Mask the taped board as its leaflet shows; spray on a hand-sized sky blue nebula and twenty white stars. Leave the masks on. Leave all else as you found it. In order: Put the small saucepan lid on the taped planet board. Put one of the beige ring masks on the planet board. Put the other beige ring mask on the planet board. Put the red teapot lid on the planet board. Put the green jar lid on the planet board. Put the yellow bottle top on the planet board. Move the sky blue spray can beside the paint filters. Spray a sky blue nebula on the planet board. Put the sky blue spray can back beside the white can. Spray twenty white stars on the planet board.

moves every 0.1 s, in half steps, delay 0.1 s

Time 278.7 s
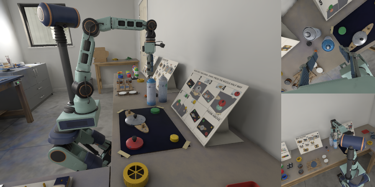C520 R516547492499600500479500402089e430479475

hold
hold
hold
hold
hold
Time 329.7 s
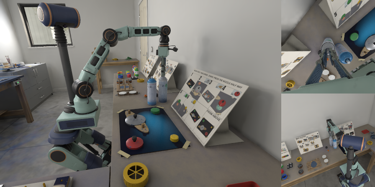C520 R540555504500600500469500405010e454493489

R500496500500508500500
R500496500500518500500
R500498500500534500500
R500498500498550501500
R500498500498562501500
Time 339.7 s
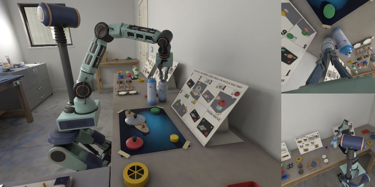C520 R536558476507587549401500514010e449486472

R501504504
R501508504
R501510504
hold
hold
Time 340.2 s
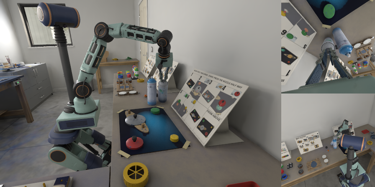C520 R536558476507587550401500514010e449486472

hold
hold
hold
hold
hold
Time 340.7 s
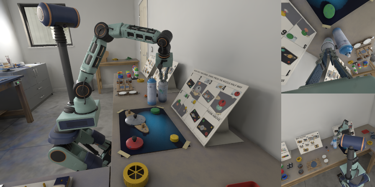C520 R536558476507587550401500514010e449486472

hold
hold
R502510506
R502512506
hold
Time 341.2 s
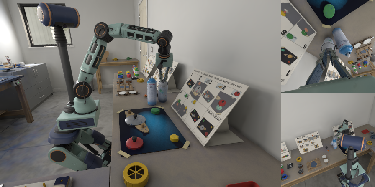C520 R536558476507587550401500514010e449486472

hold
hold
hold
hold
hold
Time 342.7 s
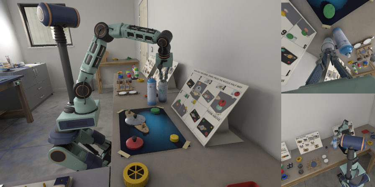C520 R536558476507586550401500514010e449486472

hold
R502512506
hold
hold
hold
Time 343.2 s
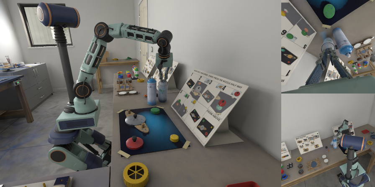C520 R536558476507586550401500514010e449486472

hold
hold
hold
hold
hold
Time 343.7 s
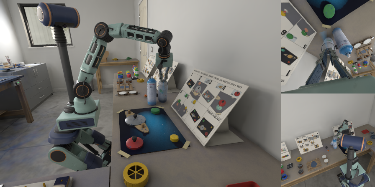C520 R536558476507586550401500514010e449486472

hold
hold
hold
hold
hold
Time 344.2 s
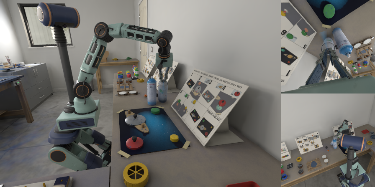C520 R536558476508586550401500514010e449486472

R501506504
R501500502
R501500502
hold
hold
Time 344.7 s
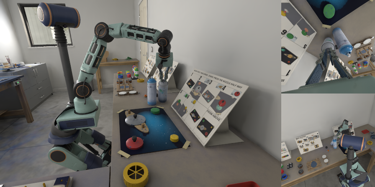C520 R536558476507587549401500514010e449486472

hold
hold
hold
hold
hold
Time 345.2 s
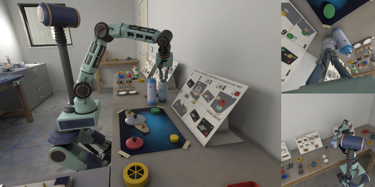C520 R536558476507587549401500514010e449486472

hold
hold
hold
hold
hold
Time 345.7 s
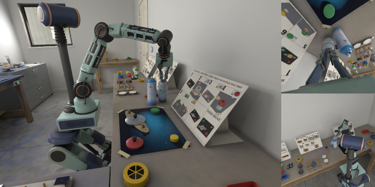C520 R536558476507587549401500514010e449486472

hold
hold
hold
hold
hold
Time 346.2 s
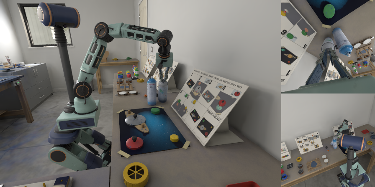C520 R536558476507587549401500514010e449486472

hold
hold
hold
hold
hold
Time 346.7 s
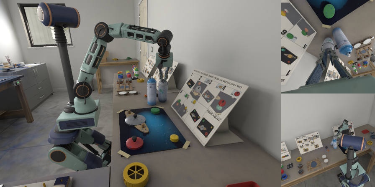C520 R536558476507587549401500514010e449486472

hold
hold
hold
hold
hold
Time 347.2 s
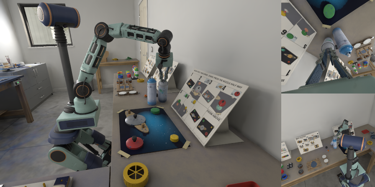C520 R536558476507587549401500514010e449486472

hold
hold
hold
hold
hold
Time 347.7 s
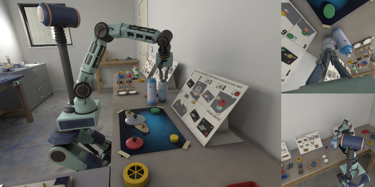C520 R536558476507587549401500514010e449486472

hold
hold
hold
hold
hold
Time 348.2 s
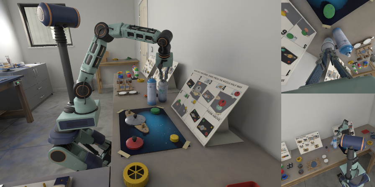C520 R536558476507587549401500514010e449486472

hold
hold
hold
hold
hold
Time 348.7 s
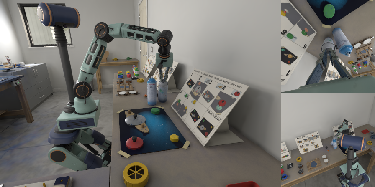C520 R536558476507587549401500514010e449486472

hold
hold
hold
hold
hold
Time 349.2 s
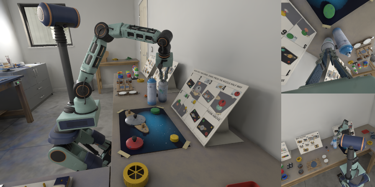C520 R536558476507587549401500514010e449486472

hold
hold
hold
hold
hold
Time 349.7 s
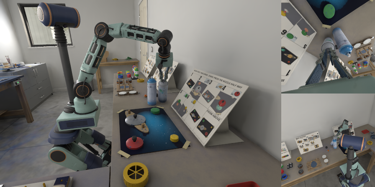C520 R536558476507587549401500514010e449486472

hold
hold
hold
hold
hold
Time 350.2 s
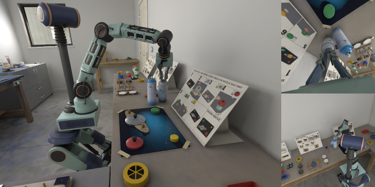C520 R536558476507587549401500514010e449486472

hold
hold
hold
hold
hold
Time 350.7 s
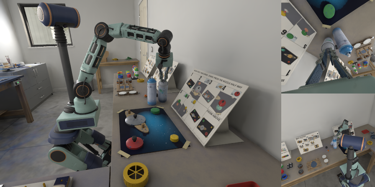C520 R536558476507587549401500514010e449486472

hold
hold
hold
hold
hold
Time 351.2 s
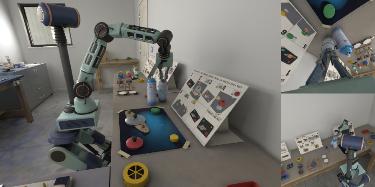C520 R536558476507587549401500514010e449486472

hold
hold
R500498507496500501500
R502496516491500501500
R505492531485500503500
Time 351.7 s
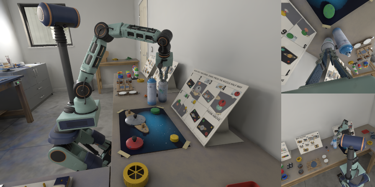C520 R536558477507588547401500514010e449486473

R507488541478500503500
R509488555472500505500
R510490562469500505500
R509494565469500505500
R509498565466500504500
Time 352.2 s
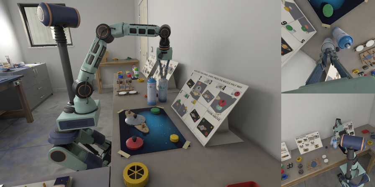C520 R538554490503597524401500514010e448487481

R507502559471500504500
R506504550475500503500
R504504534482500503500
R504504519491498501500
R503502508498490501500
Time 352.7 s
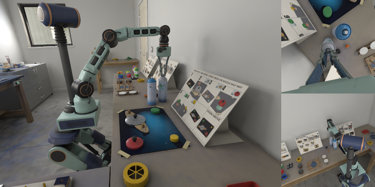C520 R540554503500600500401500514010e452494494

R501500502500480500500
R500500500500464500500
R500502500502448499500
R500500500503436500500e501498494
R500500500501428502500
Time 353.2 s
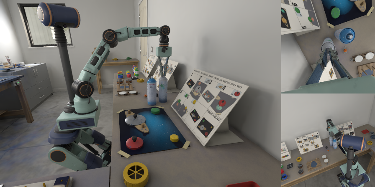C520 R540554504501600500402501482010e453494494

R502500499500426500500
R500500500500426500500
R500500500500426500500
R500500500500428500500
R499500498500432500500
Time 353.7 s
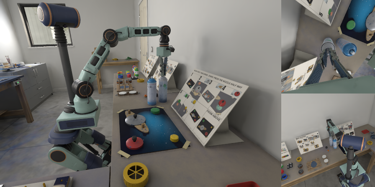C520 R540554504500600500436500423010e454494491

R498500501500440500500
R501500502502456499500
R500500500502474499500
R502502499500488500500
R500502500500496500529
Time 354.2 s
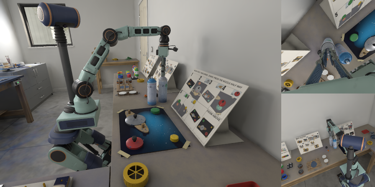C520 R540554504500600500473500404010e454493489

hold
R500502500
hold
hold
hold
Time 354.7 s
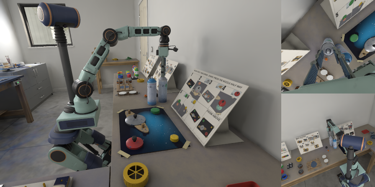C520 R540555504500600500474500404040e454493489

hold
hold
hold
hold
hold
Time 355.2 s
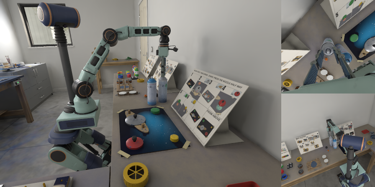C520 R540555504500600500473500404040e454493489

R500490500
R497476500500500500506
R488456496
R474442491500500500522
R448444483
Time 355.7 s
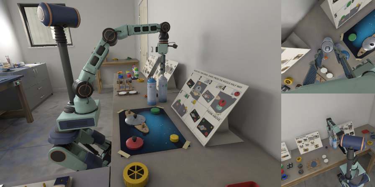C520 R538548503500600500473500404047e453492488

R425456477500500500530
R410460473
R412464472500498500519
R420468473
R432474480500500503513
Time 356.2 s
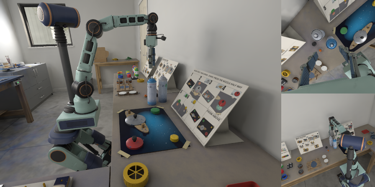C520 R517536496501600500474501403092e434481479

R451482486
R470488492
R485494496
hold
hold
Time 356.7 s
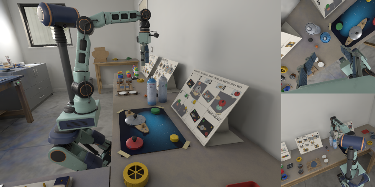C520 R507532494500600500474500403100e424477471

hold
hold
hold
hold
hold
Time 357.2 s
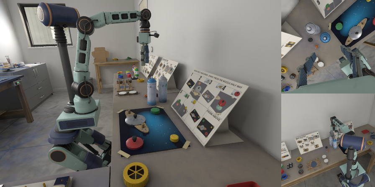C520 R508533494500600500474500403100e424477472

hold
hold
hold
hold
hold
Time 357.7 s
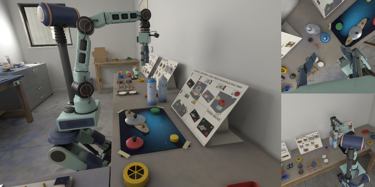C520 R508533494500600500474500403100e424477472

hold
hold
hold
hold
hold
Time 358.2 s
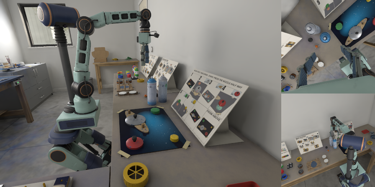C520 R508533494500600500474500403100e424477472

hold
hold
hold
hold
hold
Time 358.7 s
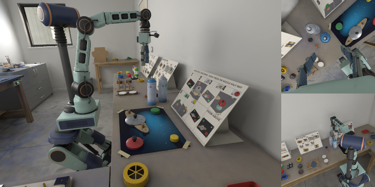C520 R508533494500600500474500403100e424477472

hold
hold
hold
hold
hold
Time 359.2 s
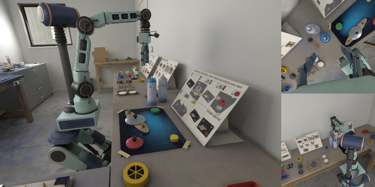C520 R508533494500600500474500403100e424477472

hold
hold
hold
hold
hold
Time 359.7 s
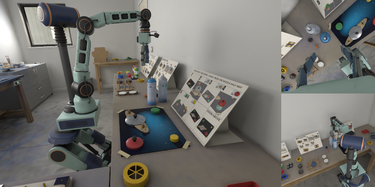C520 R508533494500600500474500403100e424477472

hold
hold
hold
hold
hold
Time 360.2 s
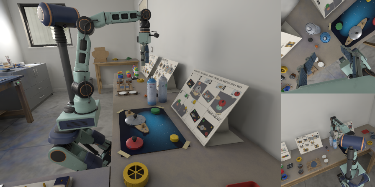C520 R508533494500600500474500403100e424477472

hold
hold
hold
hold
hold
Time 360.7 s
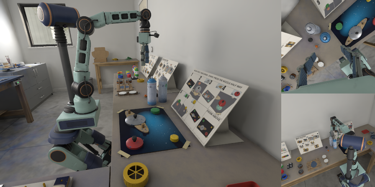C520 R508533494500600500474500403100e424477472

hold
hold
hold
hold
hold
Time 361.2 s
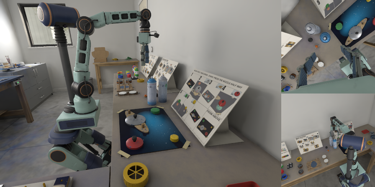C520 R508533494500600500474500403100e424477472

hold
hold
hold
hold
hold
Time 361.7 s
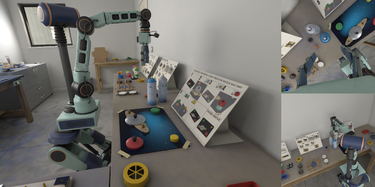C520 R508533494500600500474500403100e424477472

hold
hold
hold
hold
hold
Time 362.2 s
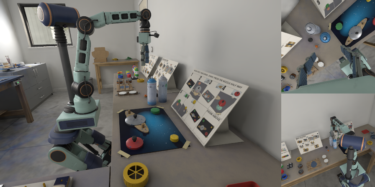C520 R508533494500600500474500403100e424477472

hold
hold
hold
hold
hold
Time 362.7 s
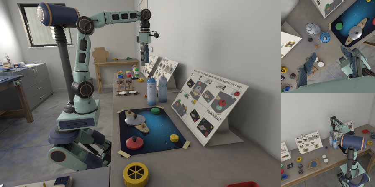C520 R508533494500600500474500403100e424477472

hold
hold
hold
hold
hold
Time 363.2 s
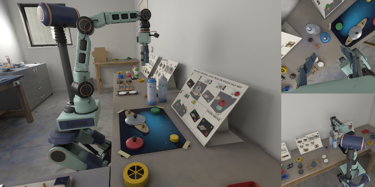C520 R508533494500600500474500403100e424477472

hold
hold
hold
hold
hold
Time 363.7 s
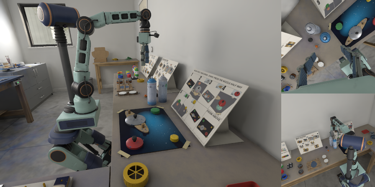C520 R508533494500600500474500403100e424477472

hold
hold
hold
hold
hold
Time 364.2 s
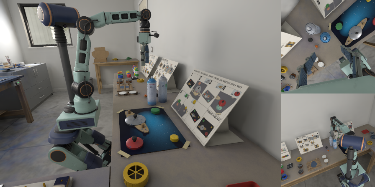C520 R508533494500600500474500403100e424477472

hold
hold
hold
hold
hold
